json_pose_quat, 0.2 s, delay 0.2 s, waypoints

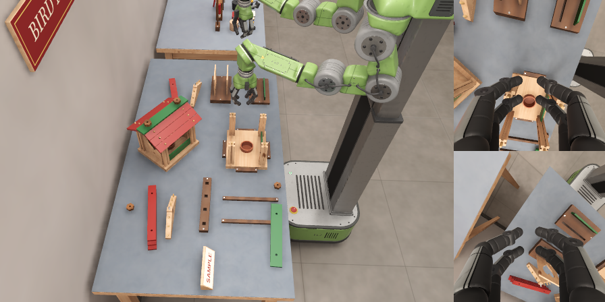R 470 -423 209, 0 0 -100, -62 78 0, 19, tips 18 -18 146, 18 18 146, -18 18 146, -18 -18 146. L 463 28 188, 2 -7 -100, -98 -19 -1, 23, tips 19 19 146, 18 -19 146, -18 -19 146, -18 19 146. Base. Camera 501 1160 1254, 1 -62 -78, -100 -4 1
{"right": {"position": [0.470, -0.423, 0.209], "rotation": [0.001, -0.330, 0.944, 0.001], "gripper": 0.019, "thumb": [0.018, -0.018, 0.146], "index": [0.018, 0.018, 0.146], "middle": [-0.018, 0.018, 0.146], "ring": [-0.018, -0.018, 0.146]}, "left": {"position": [0.463, 0.028, 0.188], "rotation": [0.022, 0.770, -0.637, 0.032], "gripper": 0.023, "thumb": [0.019, 0.019, 0.146], "index": [0.018, -0.019, 0.146], "middle": [-0.018, -0.019, 0.146], "ring": [-0.018, 0.019, 0.146]}, "base": [0.000, 0.000, 0.000]}

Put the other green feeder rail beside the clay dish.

{"right": {"position": [0.470, -0.423, 0.210], "rotation": [0.000, -0.331, 0.943, 0.000]}, "left": {"position": [0.427, -0.083, 0.178], "rotation": [0.033, 0.754, -0.655, 0.039], "gripper": 0.022, "index": [0.018, -0.019, 0.147], "ring": [-0.018, 0.019, 0.147]}}
